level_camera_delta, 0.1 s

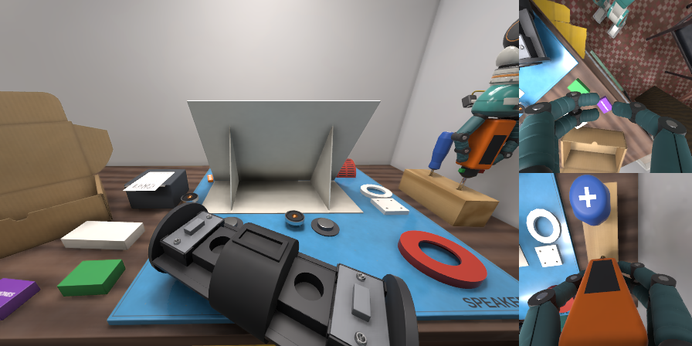R 498 122 388, 0 100 -1, 100 0 -6, 35, tips 0 -29 145, 12 23 146, -12 24 146. L -286 80 91, 0 100 1, -66 1 -75, 15, tips 0 17 129, 12 -15 131, -12 -15 131. Base. Head -9 23. Camera 1077, 0 39 92, 100 0 0

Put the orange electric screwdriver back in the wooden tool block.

R500502500500501499485t500532488i500475489m500472489 L500500500500500500501t500500500i500500500m500500500 B500500500
